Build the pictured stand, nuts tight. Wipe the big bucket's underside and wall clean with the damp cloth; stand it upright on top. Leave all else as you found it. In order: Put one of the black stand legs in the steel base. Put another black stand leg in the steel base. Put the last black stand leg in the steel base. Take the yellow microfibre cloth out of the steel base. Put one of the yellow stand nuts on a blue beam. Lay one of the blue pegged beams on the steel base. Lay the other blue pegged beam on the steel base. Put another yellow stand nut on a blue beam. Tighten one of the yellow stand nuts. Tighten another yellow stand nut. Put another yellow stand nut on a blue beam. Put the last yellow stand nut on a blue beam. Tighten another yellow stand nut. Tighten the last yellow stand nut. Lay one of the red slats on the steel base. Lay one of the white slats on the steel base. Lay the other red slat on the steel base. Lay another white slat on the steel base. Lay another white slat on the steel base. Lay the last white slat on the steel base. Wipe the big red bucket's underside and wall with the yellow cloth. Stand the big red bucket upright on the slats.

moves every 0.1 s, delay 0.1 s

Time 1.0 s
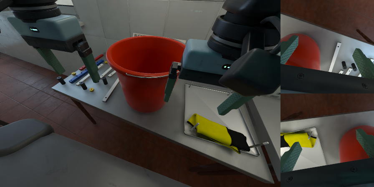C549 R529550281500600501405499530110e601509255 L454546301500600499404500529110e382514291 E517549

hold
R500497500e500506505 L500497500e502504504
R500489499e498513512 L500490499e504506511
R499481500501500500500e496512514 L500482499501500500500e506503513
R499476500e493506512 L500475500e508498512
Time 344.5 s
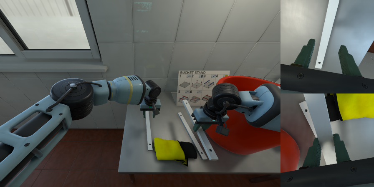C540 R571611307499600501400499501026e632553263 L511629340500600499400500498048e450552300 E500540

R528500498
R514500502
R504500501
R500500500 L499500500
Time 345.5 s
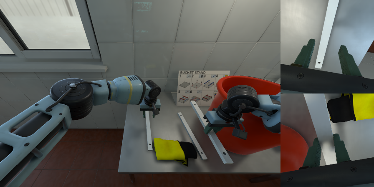C540 R581611306499600501400499501026e637553253 L511629340500600499400500498048e450552300 E500540

hold
R499497501 L500502500
R495484506 L500515501
R491470512e493488514 L501530501
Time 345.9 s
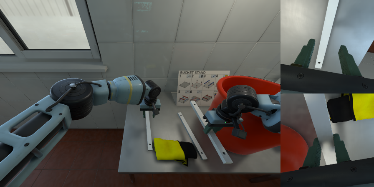C540 R580610306499600501400499501026e637553253 L511629340500600499400500498048e450552300 E500540

R488462515e490483518 L501539501
R486458516 L500541501
R485457517 L500537501
R486458517 L500531500
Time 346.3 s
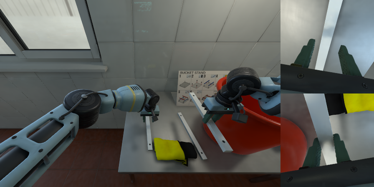C540 R575595312499600501400499501026e633547260 L511645340500600499400500498048e454563298 E500540

R486457517 L500526501
R486457517 L500523500
R486457516 L500513500
R486459515e481475516 L500504500501500500469
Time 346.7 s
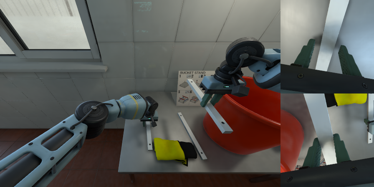C540 R570578318499600500400499501026e626540270 L511657340500600499400500499048e458572295 E500540

R488465513e482472511 Le499496502
R491473511501500499500e485473506
R495485506e492484502
Re497495501
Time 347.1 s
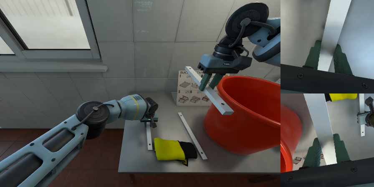C540 R564560325499600501400499501026e618529275 L511658340499600500400499498026e458571295 E500540

hold
hold
hold
L499497499
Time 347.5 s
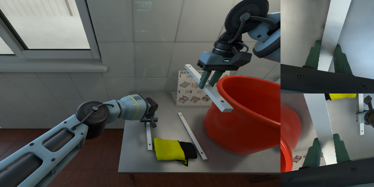C540 R563559325500600501400500501026e617527275 L511658340500600500400500498026e458571295 E500540

L496482497
L490464496
R500499500 L479456491
L471456486e455460511
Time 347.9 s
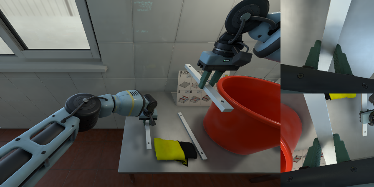C540 R563559325499600501400499501026e617527275 L508648339500600501400500498026e452565298 E500540

L467457484e456460506
L467457484e457463501
L468457484e459466497
L467459483e461469494
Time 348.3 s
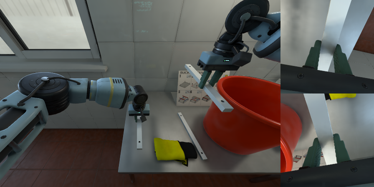C540 R563559325499600501400499501026e617527275 L496632333500600501400500498026e432548301 E500540

L466456484
L467458484
L467457484
L467457484e465474482
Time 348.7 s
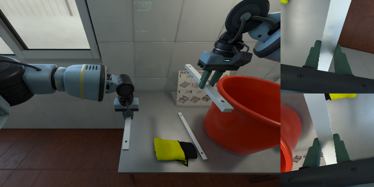C540 R563559325499600501400499501026e617527275 L480611325500600500400500498026e414535296 E500540

L467457484e466475480
L467457484e467477477
L466459484
L467457485
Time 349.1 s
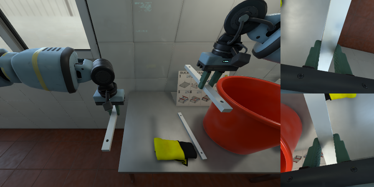C540 R563560326500600501400500501026e617528275 L466593318500600500400500498026e399525288 E500540

L467458484
L467457484
L467457484e476487471
L468458484
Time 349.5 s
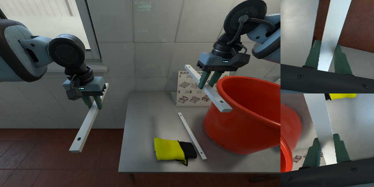C540 R563560326500600501400499501026e617528275 L453577312500600500400500498026e385519276 E500540

L472464485
L478471489
L488484495
hold
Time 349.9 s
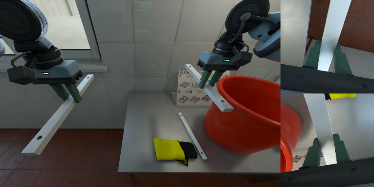C540 R563559325500600501400500501026e618527275 L440560305500600500400500498026e377516265 E500540

L500499500
hold
hold
hold
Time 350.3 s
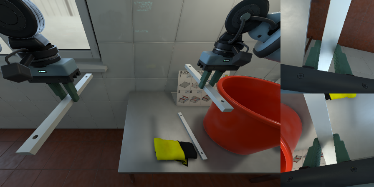C540 R563559325500600501400500501026e617527275 L440560305500600500400500498026e376515264 E500540

hold
B501498499
B502496498
B503494497
B503491496
